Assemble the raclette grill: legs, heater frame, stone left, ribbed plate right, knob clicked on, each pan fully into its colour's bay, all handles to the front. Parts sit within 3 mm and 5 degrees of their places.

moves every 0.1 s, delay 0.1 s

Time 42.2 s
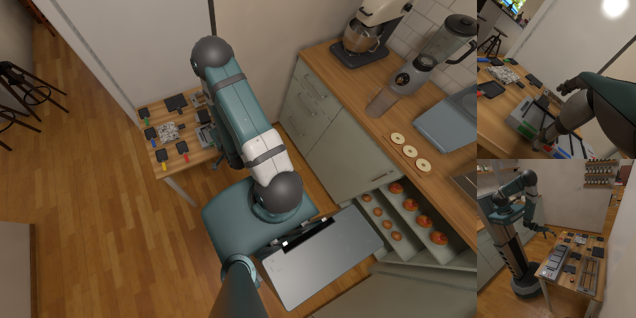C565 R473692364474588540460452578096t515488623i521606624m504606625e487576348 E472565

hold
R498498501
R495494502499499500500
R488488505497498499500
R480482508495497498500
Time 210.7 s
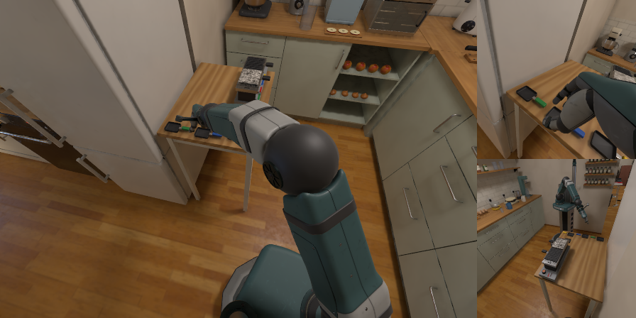C556 R453641387451587507501492600019t515523624i515570626m506544574e521557287 E533556

R479526537499511516500
R480525534499510515500
R483524530500508513500
R488525522500506510500
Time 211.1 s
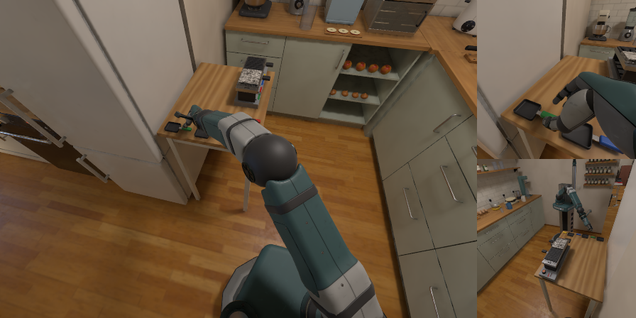C556 R443651402435575514518497598019t515523624i515570626m506544574e515575298 E533556

R493526514500504507500
R497521507
R499515503
R501507501
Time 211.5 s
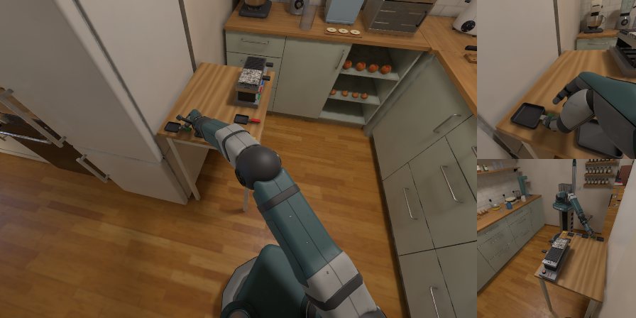C556 R439662409429568518524499597019t515523624i515570626m506544574e512589303 E533556

hold
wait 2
R500500500
hold
R500503499500500501500
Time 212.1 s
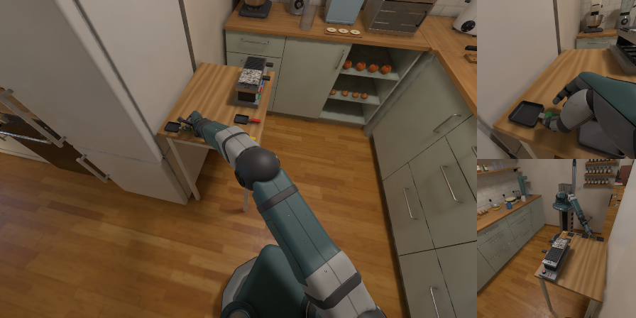C556 R439664410429567518524499597019t515523624i515570626m506544574e512591303 E533556

R499507498499501501500
R499511498
R499512499
R500509500
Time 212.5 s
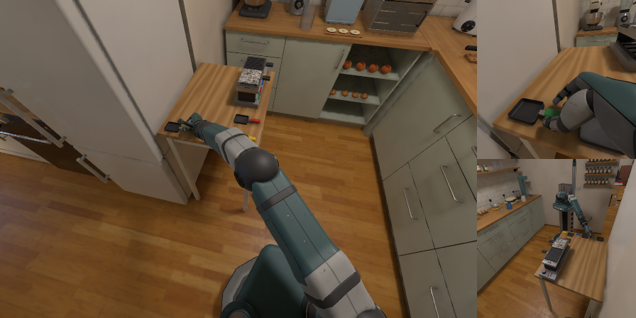C556 R439666409428567518525500597019t515523624i515570626m506544574e511592304 E533556

R500505500
hold
hold
Rt500505500i500494500
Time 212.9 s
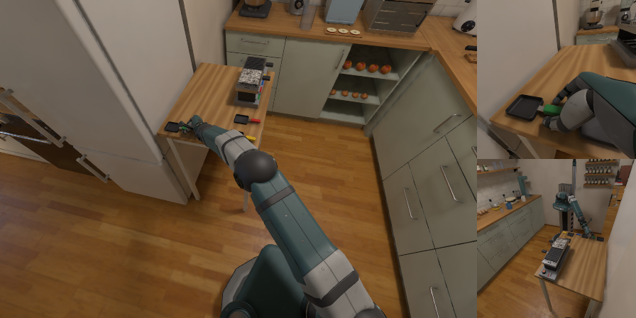C556 R439669409428567518525500597019t515523624i515570626m506544574e511594304 E533556

hold
Rt500505500i500494500
Rt500504500i500494500
Rt500504500i500494500
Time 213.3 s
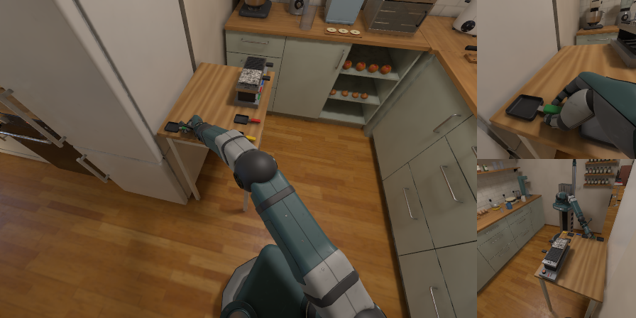C556 R439669409428567518525500597011t515528624i515564626m506544574e511594304 E533556

Rt500504500i501493500
Rt500499500i501496499
Rt500507498i501492497m500500499
Rt501515495i502486494m500500497
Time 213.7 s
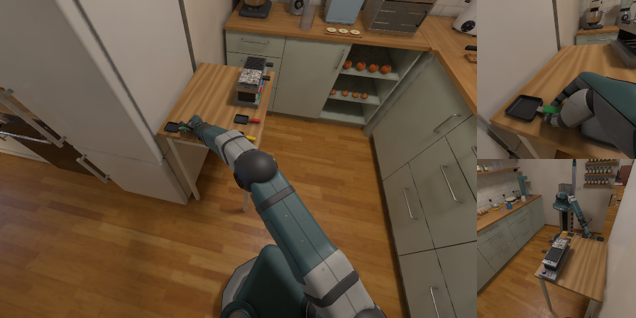C556 R439669409428567518525500597008t515529625i516559626m506544574e511594304 E533556

Rt502521493i503482493
Rm500500497
Ri503482493m500500497
Rm500500497
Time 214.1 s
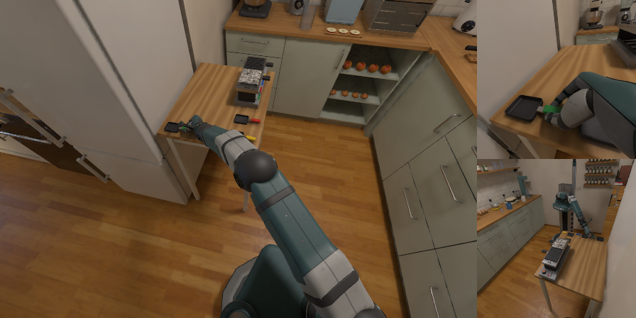C556 R439669409428567518525500597005t515531624i516558625m507544570e511594304 E533556

Rm500500497
hold
Rm500500497
hold
R500499499
R499499499m500500497
hold
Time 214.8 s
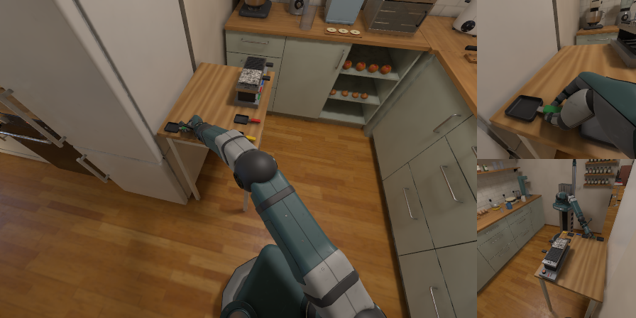C556 R439669409428567518525500597005t515531624i516558625m507544565e511594304 E533556

hold
hold
R500494500
R501489499
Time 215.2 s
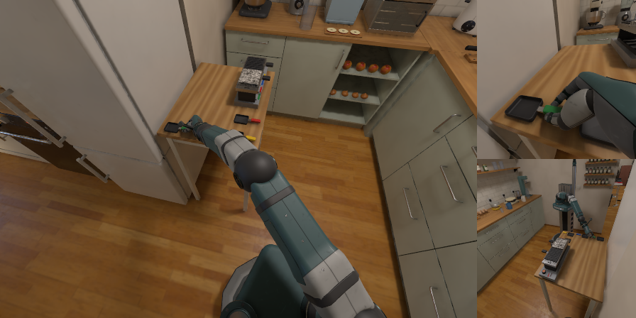C556 R438669409428567518524500597005t515531624i516558625m507544563e511594304 E533556

R504485498
R510485497500501500500
R521488493500502501500
R532491488500503501500
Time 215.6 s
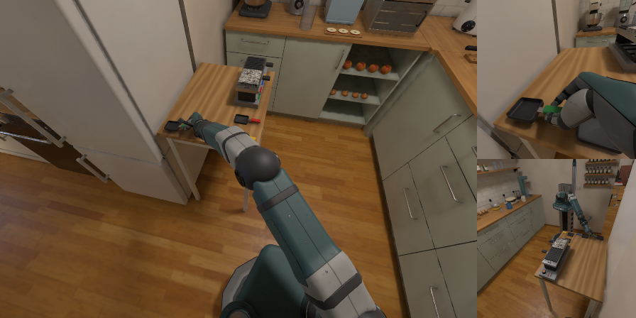C556 R440663408428567519525500597005t515531624i516558625m507544563e512589303 E533556

R544491483500504500500
R552491479500505500500
R555491476500506500500
R555490473500506500500
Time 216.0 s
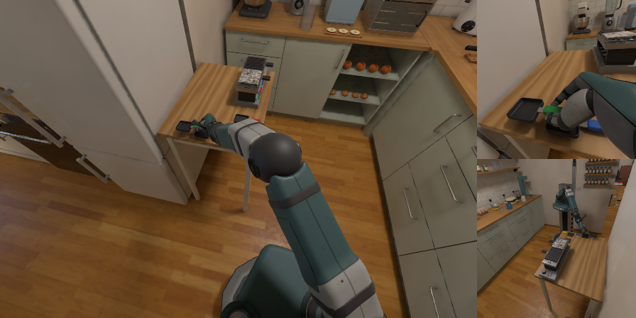C556 R458660402429566524531500595005t515531624i516558625m507544563e519573299 E533556

R554490471500506500500
R553490470499506500500
R551490469499506500500
R547490469500506500500
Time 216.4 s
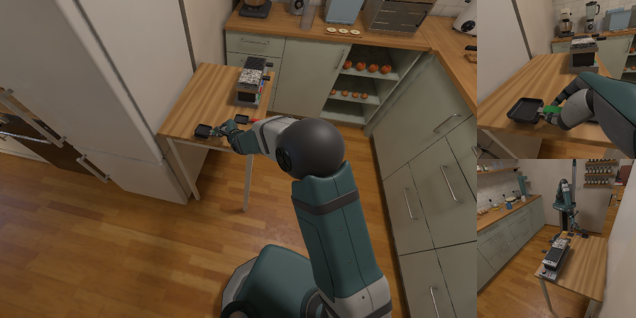C556 R482655389431566530540500592005t515531624i516558625m507544563e530557292 E533556

R540492472500505500500
R531494477500504500500
R521496484500503500500
R513497490
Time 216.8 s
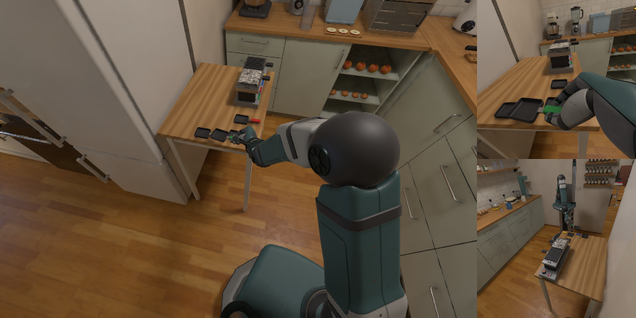C556 R499652378433566536547499588005t515531624i516558625m507544563e537548284 E533556

hold
R502500499499500500500
hold
R500500500
